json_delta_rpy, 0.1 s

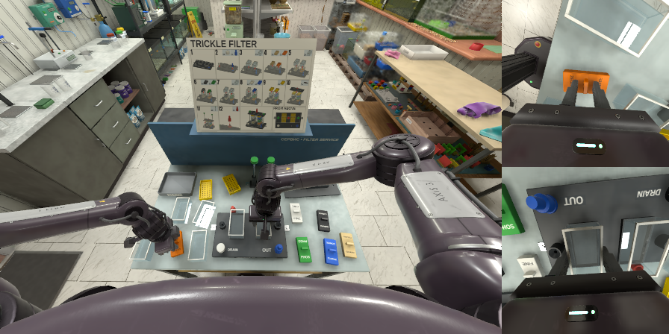R 362 -48 61, -1 0 -100, 1 100 0, 58. L 297 299 33, 0 0 -100, 94 33 0, 28. Base. Head 0 52. Camera 130 2 730, 61 0 -79, 0 -100 0

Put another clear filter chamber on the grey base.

{"right": {"rotation": {"roll": -0.2, "pitch": 0.1, "yaw": 0.0}, "grip": 0.63}, "left": {"position": {"x": -0.1, "y": 0.4, "z": 0.0}, "grip": 0.00}}
